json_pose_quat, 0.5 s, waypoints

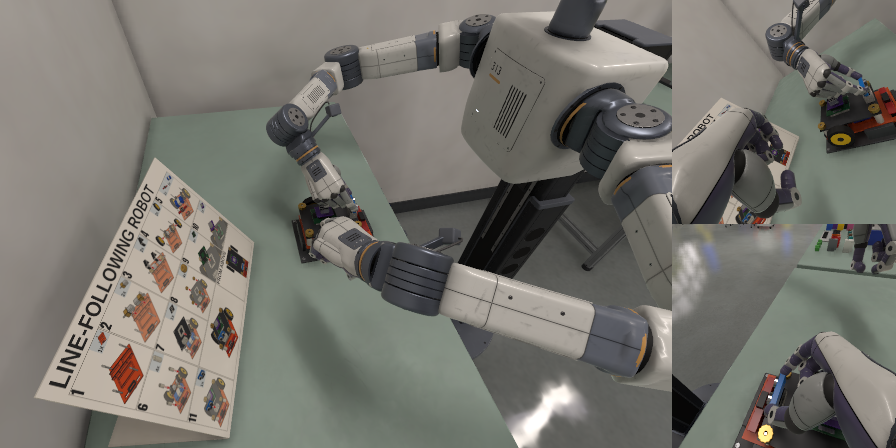R 445 6 120, -58 -1 -81, 0 100 -1, 26, tips 15 18 125, 15 72 125, 7 45 63, -10 43 56, -22 42 51. L 537 209 188, 13 -31 -94, -36 87 -34, 16, tips 17 -25 106, 17 -69 107, 6 -43 74, -10 -40 66, -21 -40 59. Base. Camera 646 549 657, -20 -65 -73, -97 25 4
{"right": {"position": [0.445, 0.006, 0.120], "rotation": [0.306, -0.002, -0.952, 0.004], "gripper": 0.026, "thumb": [0.015, 0.018, 0.125], "index": [0.015, 0.072, 0.125], "middle": [0.007, 0.045, 0.063], "ring": [-0.010, 0.043, 0.056], "little": [-0.022, 0.042, 0.051]}, "left": {"position": [0.537, 0.209, 0.188], "rotation": [0.035, -0.191, 0.966, -0.169], "gripper": 0.016, "thumb": [0.017, -0.025, 0.106], "index": [0.017, -0.069, 0.107], "middle": [0.006, -0.043, 0.074], "ring": [-0.010, -0.040, 0.066], "little": [-0.021, -0.040, 0.059]}, "base": [0.000, 0.000, 0.000]}

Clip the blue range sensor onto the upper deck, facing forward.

{"right": {"position": [0.445, 0.006, 0.101], "rotation": [0.311, -0.002, -0.951, 0.005], "gripper": 0.009, "thumb": [0.020, 0.064, 0.106], "index": [0.022, 0.029, 0.105], "ring": [-0.010, 0.043, 0.057]}, "left": {"rotation": [0.035, -0.190, 0.967, -0.168], "little": [-0.021, -0.039, 0.059]}}
